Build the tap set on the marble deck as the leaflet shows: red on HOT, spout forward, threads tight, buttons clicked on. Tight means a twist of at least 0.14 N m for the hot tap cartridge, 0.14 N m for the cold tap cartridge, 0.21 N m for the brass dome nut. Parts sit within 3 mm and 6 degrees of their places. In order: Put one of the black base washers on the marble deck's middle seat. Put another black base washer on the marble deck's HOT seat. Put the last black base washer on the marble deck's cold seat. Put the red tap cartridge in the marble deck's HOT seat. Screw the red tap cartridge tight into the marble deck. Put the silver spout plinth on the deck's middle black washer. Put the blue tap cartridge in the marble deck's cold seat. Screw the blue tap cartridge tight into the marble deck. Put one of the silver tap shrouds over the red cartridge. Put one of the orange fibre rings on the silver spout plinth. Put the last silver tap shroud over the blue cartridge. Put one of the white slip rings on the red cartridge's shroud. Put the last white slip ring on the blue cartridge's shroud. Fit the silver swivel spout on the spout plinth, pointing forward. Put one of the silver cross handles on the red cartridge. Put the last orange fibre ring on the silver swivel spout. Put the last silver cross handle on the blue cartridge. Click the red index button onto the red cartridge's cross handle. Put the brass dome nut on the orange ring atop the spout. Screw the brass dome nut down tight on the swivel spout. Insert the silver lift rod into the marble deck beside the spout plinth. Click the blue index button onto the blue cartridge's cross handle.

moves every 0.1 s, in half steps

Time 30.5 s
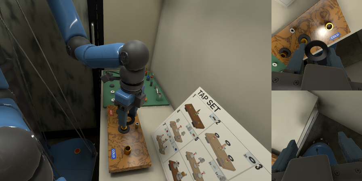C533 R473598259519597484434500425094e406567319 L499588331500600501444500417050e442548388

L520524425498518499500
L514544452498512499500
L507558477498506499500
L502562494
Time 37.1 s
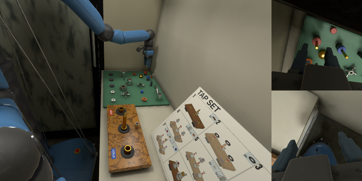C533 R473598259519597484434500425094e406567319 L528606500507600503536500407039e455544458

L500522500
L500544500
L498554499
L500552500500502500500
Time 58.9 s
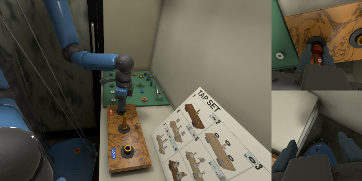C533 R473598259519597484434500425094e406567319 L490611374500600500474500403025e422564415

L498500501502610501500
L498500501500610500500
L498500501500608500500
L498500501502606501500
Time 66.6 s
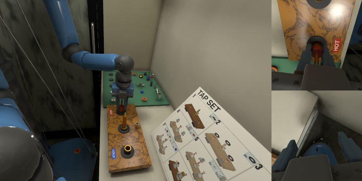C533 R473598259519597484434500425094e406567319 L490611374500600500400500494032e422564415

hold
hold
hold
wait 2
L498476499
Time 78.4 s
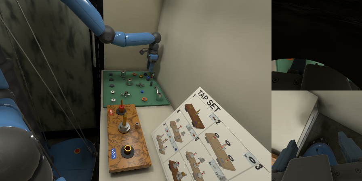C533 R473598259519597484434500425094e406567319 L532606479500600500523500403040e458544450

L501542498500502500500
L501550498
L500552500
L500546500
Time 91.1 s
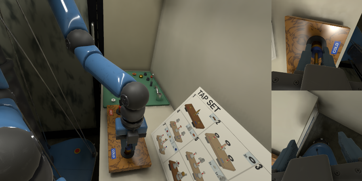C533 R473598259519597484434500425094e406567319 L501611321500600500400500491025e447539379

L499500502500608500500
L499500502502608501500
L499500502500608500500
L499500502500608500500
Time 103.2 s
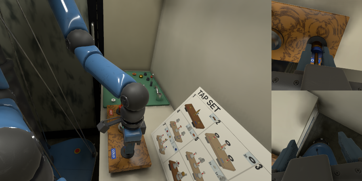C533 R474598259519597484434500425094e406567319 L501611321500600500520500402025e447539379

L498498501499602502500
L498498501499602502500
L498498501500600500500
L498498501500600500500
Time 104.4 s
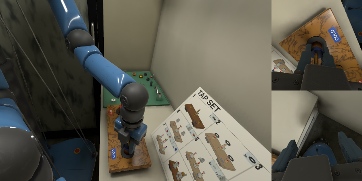C533 R473598259519597484434500425094e406567319 L501612321500600500420501561025e447539379

L499498502500558500500
L499498502502520501500
hold
hold
L499498502500502500510
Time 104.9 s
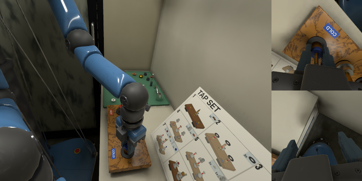C533 R473598259519597484434500425094e406567319 L501612321500600500432500573025e447539379

L499498502500496500509
L499498502502456501500
L499498502500416500500
L500500500500400500500
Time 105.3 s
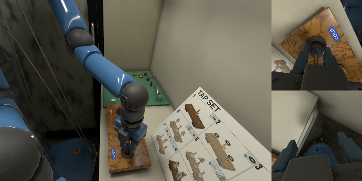C533 R473598259519597484434500425094e406567319 L501611321500600500412500548034e447539379

L500500500500398500500
L500498500500400500500
L498500499500400500500
L500500500500398500500
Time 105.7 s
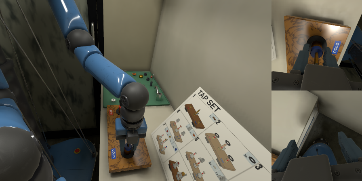C533 R473598259519597484434500425094e406567319 L501611321500600500404500472034e447539379

L500500500500398500500
L500498500500400500500
L500498500500400500500
L500500500500398500500
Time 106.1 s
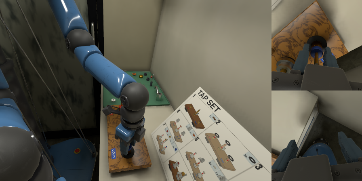C533 R473598259519597484434500425094e406567319 L501611321500600500451500413034e447539379

L500500500500400500500
L500498500500400500500
L499498502500404500478
L499500502500436500500
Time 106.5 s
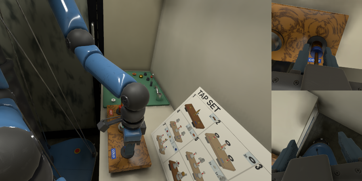C533 R473598259519597484434500425094e406567319 L501611321500600500516500401034e447539379

L498500499500470500500
hold
L499500502500506500500
L499500502500544500500
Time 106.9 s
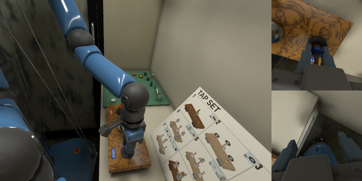C533 R473598259519597484434500425094e406567319 L501611321500600500535500406025e447539379

L499500502500582500500
L499500502500598500500
L499500502500602500500
L499500502500602500500
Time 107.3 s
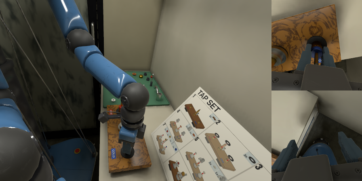C533 R473598259519597484434500425094e406567319 L501611321500600500467500405025e447539379

L499500502500600500500
L499500502500600500500
L499500502500602500500
L500500500500598500500
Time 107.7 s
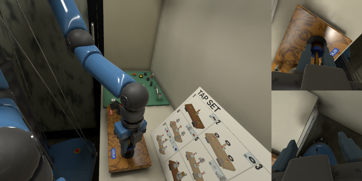C533 R473598259519597484434500425094e406567319 L501612321500600500411500454026e447539379

L500500500500588500500
L500498500500566500500
L500498500500544500500
L500498500500522500500
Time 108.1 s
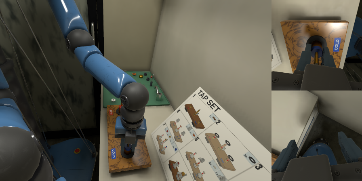C533 R473598259519597484434500425094e406567319 L501612322500600500400500501025e447539379

L500498500500508500500
hold
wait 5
L500496500500502500513
hold
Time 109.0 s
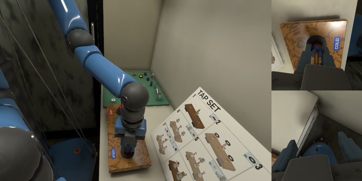C533 R473598259519597484434500425094e406567319 L501612322500600500400500504025e447539379

hold
hold
hold
hold
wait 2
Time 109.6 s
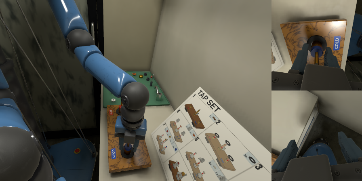C533 R473598259519597484434500425094e406567319 L501611322500600500400500505038e447539379

hold
L498500499
L498502499
hold
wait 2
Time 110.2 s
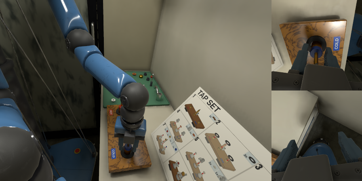C533 R473598259519597484434500425094e406567319 L501611321500600500400500505038e447539379

L499476502
L499450502
L500430508500498500500
L499422518500494500500
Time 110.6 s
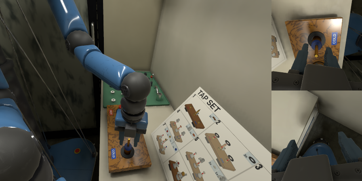C533 R473598259519597484434500425094e406567319 L501602322500600500400500505038e446541381

L498424537500488500500
L498436558498482501514
L497462580498476501500
L497488595498470501500
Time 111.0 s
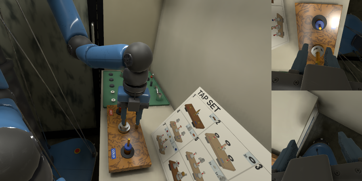C533 R473598259519597484434501425094e406567319 L500588334501600498400500491038e443548389

L496506601498468499500
L497516603498468499500
L497520603498468499500
L497522601498468499500
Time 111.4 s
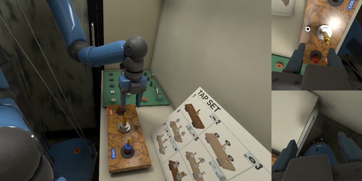C533 R473598259519597484434500425094e406567319 L500590354502600496404500470052e437557403

L496522601498468499500
L496520601498468499500
L498520601498468499500
L498520601498468499500
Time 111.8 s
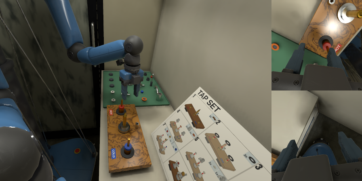C533 R473598259519597484434500425094e406567319 L499595379504600494416500445052e428563415

L498520599499468498500
L498520599499470498500
L497520601499470498500
L498518601499468498500
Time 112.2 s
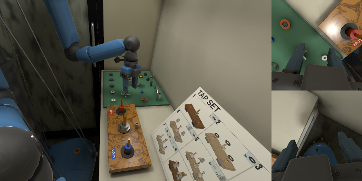C533 R473598259519597484434500425094e406567319 L499600402507600493432500427052e420565423

L498518601499468498500
L498520601501468498500
L498520599501468496500
L498520599499468496500
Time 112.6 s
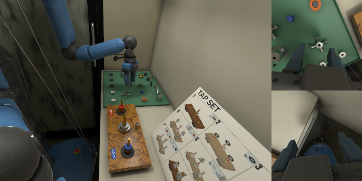C533 R473598259519597484434500425094e406567319 L498603422510599494449500414052e415567428

L498520601499470496500
L498520601501470498500
L498518599501468498500
L500518594501470496500
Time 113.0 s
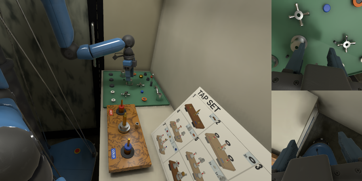C533 R473598259519597484434500425094e406567319 L497608447514599495475499403052e413567430

L500524571501478498500
L500524544502488499500
L501514519502494499500
L501504504
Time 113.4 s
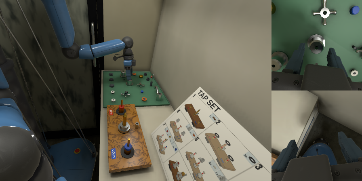C533 R473598259519597484434500425094e406567319 L497613458516599497486500401052e414567432

hold
hold
L500500500
hold
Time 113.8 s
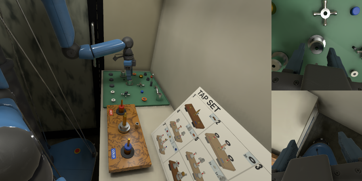C533 R473598259519597484434500425094e406567319 L497613458516599498486500401052e414567432

L500510500500502500500
L498528499
L498540499500502500500
L498540499
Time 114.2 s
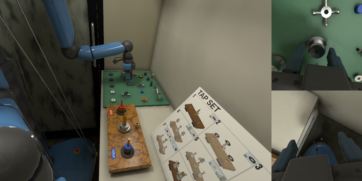C533 R473598259519597484434500425094e406567319 L497618458516599498485500401052e413567432

L500530500500500500477
L500514500500498500500
hold
hold
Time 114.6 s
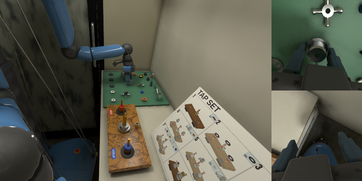C533 R473598259519597484434500425094e406567319 L497622458516599498485500401043e413567431

hold
hold
L500498500
L500496500
L501484498
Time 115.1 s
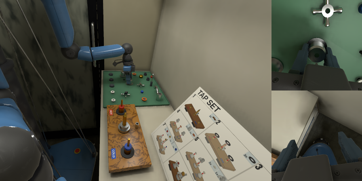C533 R473598259519597484434500425094e406567319 L497622458516599498485500401037e413567431

L499464496
L497448480
L496440455500504500500
L495446432500506500500
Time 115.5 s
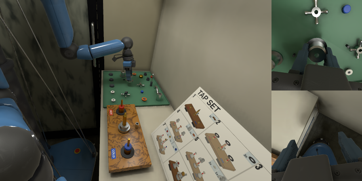C533 R473598259519597484434500425094e406567319 L497612453516599498484500401037e412567431

L492460414500508500500
L492468406498508499500
L492470406498508499500
L492472406499508502500
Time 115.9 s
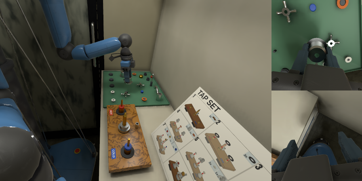C533 R473598259519597484434500425094e406567319 L495603430516599497478501403037e409567428

L490472405499508502500
L493470404498508499500
L492470406498508499500
L492470406498508499500
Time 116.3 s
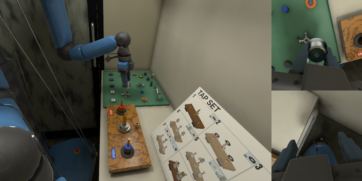C533 R473598259519597484434500425094e406567319 L493597409516599496472501404037e410567426

L493470404498510499500
L493470404498510501500
L493472404499508502500
L494474407498508499500
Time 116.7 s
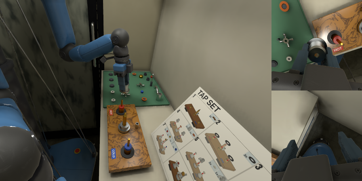C533 R473598259519597484434500425094e406567319 L491591388515599495466501406037e415566422

L493476408497508497500
L495492426499506498500
L496516455499504502500
L497522480
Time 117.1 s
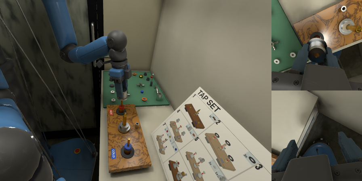C533 R473598259519597484434500425094e406567319 L490592375515599494462500408037e419565417

L499512496
L499502502500500500500
hold
hold
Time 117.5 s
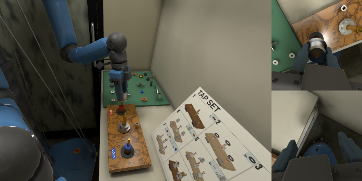C533 R473598259519597484434500425094e406567319 L490592375515599494462500408037e419565417

hold
hold
L501498498
hold
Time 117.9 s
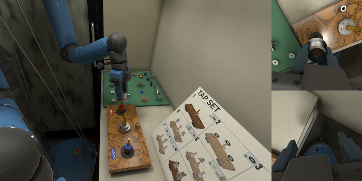C533 R473598259519597484434500425094e406567319 L490592374515599494462500408037e419565417

hold
hold
L498518499
L498538501
L498544501
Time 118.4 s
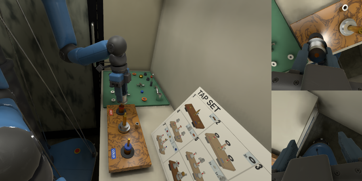C533 R473598259519597484434500425094e406567319 L490595374515599494462500408037e417566418

L498542501
L500534500
L500522500
L500522500
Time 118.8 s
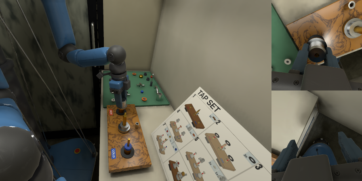C533 R473598259519597484434500425094e406567319 L490605374515599494462500408037e415566419

L500526500
L498532499
L498534499500500500513
L499520502
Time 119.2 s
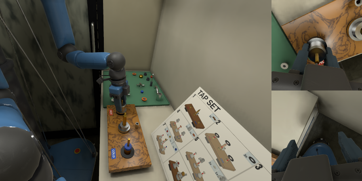C533 R473598259519597484434500425094e406567319 L490611374515599494462500407037e414566420

L499504502
hold
hold
hold
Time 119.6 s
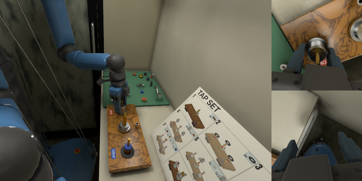C533 R473598259519597484434500425094e406567319 L490612374515599494462500408050e414566420

L500474500
L500448500
L503430505
L503424518502496501500
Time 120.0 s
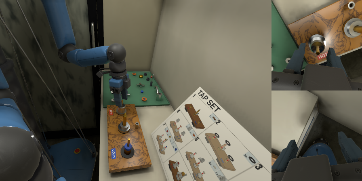C533 R473598259519597484434500425094e406567319 L490603375515599494462500408050e416566419

L507436548501490502500
L511458578499484502496
L512488595499482502500
L513512604501480502500
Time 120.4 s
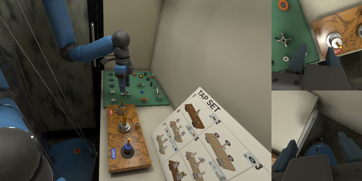C533 R473598259519597484434500425094e406567319 L492594393514599495474499404046e416566422

L512520608503480503500
L513522606502480501500
L515522606502478501500
L515522606501478502500
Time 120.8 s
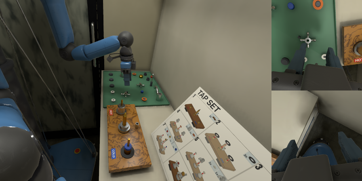C533 R473598259519597484434501425094e406567319 L495598416513599498489499401046e413567426

L515522606501480502500
L515524606501480502500
L515524606502478501500
L513522606502478501500
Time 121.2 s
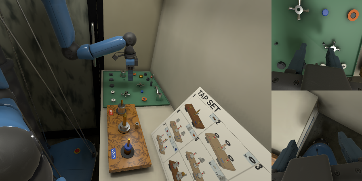C533 R473598259519597484434500425094e406567319 L499603440512599500505499400046e415566429

L513522606501478502500
L515522606501480502500
L514522608502480501500
L514522608502478501500
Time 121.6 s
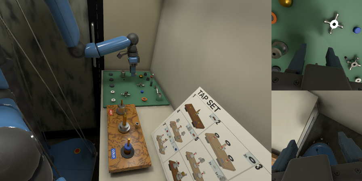C533 R473598259519597484434501425094e406567319 L501607460510599501519499402046e421565434

L515522606501478502500
L513522606501480502500
L513522606501480502500
L513522598501480502500
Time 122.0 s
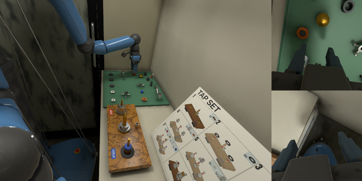C533 R473598259519597484434500425094e406567319 L504613486508600502536499407046e430562443

L510524574502486501500
L505526547502490501500
L502516521
L502504507
